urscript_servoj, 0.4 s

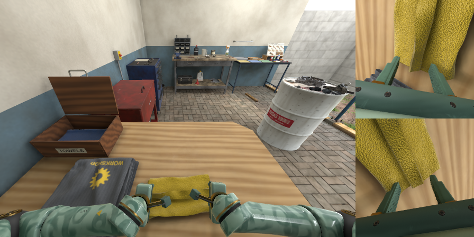R joints 42 40 -80 133 48 -117 37, 363 -137 853, 54 -2 -84, 84 -9 54, 60. L joints 41 37 -81 133 46 -115 28, 357 114 853, 54 -3 -84, -84 7 -54, 60. Torso joints 344. Base. Head 0 36. Camera 151 0 1396, 81 0 -59, 0 -100 0
servoj([0.7247, 0.6921, -1.4012, 2.3230, 0.8331, -2.0482, 0.6535]) # right
rq_move(116) # right
servoj([0.7159, 0.6527, -1.4107, 2.3197, 0.8027, -2.0136, 0.4829]) # left
rq_move(116) # left
set_torso([0.344])
set_base([0.000, 0.000, 0.0000])
set_head([0.0006, 0.6298])

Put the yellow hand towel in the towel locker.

servoj([0.7850, 0.6856, -1.2831, 2.3060, 1.2813, -2.1265, 0.6538]) # right
rq_move(105) # right
servoj([0.7798, 0.6140, -1.2907, 2.2857, 1.2948, -2.1672, 0.5211]) # left
rq_move(105) # left
